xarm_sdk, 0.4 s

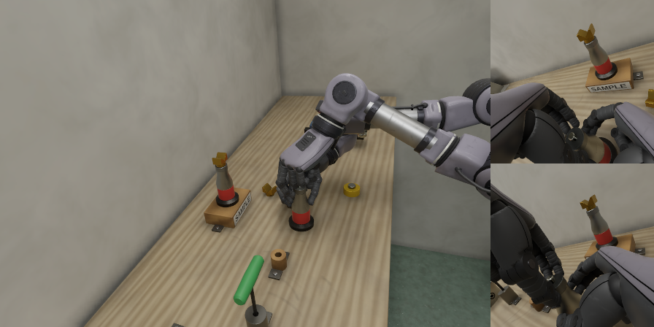R 660 178 67, -31 84 -45, 94 34 0, 31, tips 15 24 124, 22 68 125, 5 72 125, -12 43 56, -28 40 51. L 658 183 108, 0 -1 -100, -67 -74 1, 32, tips 16 -23 125, 23 -70 126, 5 -70 125, -11 -40 66, -27 -37 59. Base. Camera 415 735 522, 49 -72 -49, -86 -50 -13
right.set_servo_cartesian([660.3, 177.7, 67.3, -179.5, -63.2, 109.6])
right.set_gripper_position(278)
right.move_thumb(15.1, 23.6, 124.0)
right.move_index(22.4, 68.1, 125.4)
right.move_middle(5.0, 71.8, 125.2)
right.move_ring(-11.8, 43.1, 55.5)
right.move_little(-27.8, 40.4, 51.1)
left.set_servo_cartesian([657.8, 183.0, 107.8, 179.4, -0.5, -42.4])
left.set_gripper_position(283)
left.move_thumb(15.6, -23.1, 124.7)
left.move_index(22.6, -70.3, 125.9)
left.move_middle(5.0, -69.9, 125.2)
left.move_ring(-11.3, -39.7, 65.6)
left.move_little(-27.0, -37.5, 59.0)
base.move(0.0, 0.0, 0.0)

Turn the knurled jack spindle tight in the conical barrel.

right.set_servo_cartesian([659.6, 178.2, 66.3, -179.5, -63.2, 109.5])
right.set_gripper_position(147)
right.move_thumb(18.1, 54.3, 113.1)
right.move_index(21.4, 51.0, 120.5)
right.move_middle(5.0, 57.6, 120.8)
right.move_ring(-11.7, 43.2, 55.6)
right.move_little(-27.6, 40.5, 51.1)
left.set_servo_cartesian([658.3, 183.4, 108.7, 180.0, -0.2, -23.6])
left.set_gripper_position(287)
left.move_thumb(15.5, -22.6, 124.7)
left.move_index(22.6, -70.2, 125.9)
left.move_middle(5.0, -69.8, 125.1)
left.move_ring(-11.4, -40.0, 65.4)
left.move_little(-27.4, -37.4, 58.4)
base.move(0.1, 0.1, 0.0)
